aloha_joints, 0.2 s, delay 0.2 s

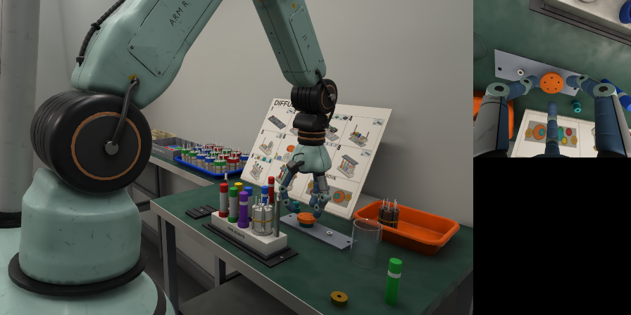R joints 0 23 113 0 34 -75, 426 0 56, 0 0 -100, 26 96 0, 53, tips 0 -34 147, 30 18 146, -30 17 146. Torso joints 232. Base. Camera -169 -441 360, 63 73 -25, 76 -65 0
[0.001, 0.396, 1.973, 0.006, 0.602, -1.309, 0.37, 0.000, -0.034, 0.147, 0.030, 0.018, 0.146, -0.030, 0.017, 0.146, 0.232, 0.000, 0.000, 0.000]

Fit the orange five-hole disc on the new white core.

[0.000, 0.402, 1.977, 0.006, 0.588, -1.308, 0.37, 0.000, -0.034, 0.147, 0.030, 0.018, 0.146, -0.030, 0.017, 0.146, 0.232, 0.000, 0.000, 0.000]
